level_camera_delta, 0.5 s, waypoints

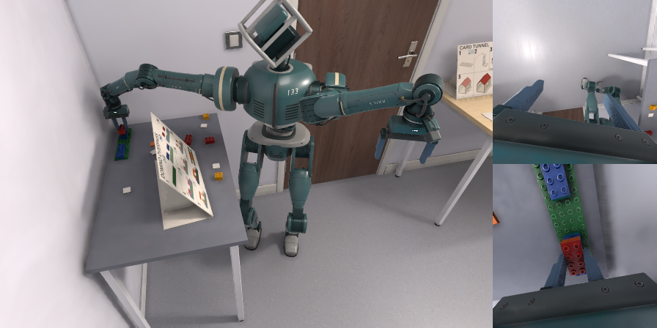R -666 890 1283, -1 100 0, -99 -1 -17, 30. L 422 570 650, 0 100 0, -98 0 20, 110. Base. Camera 947, -2 67 74, 100 3 0

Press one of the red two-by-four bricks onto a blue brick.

R498507499500497500470
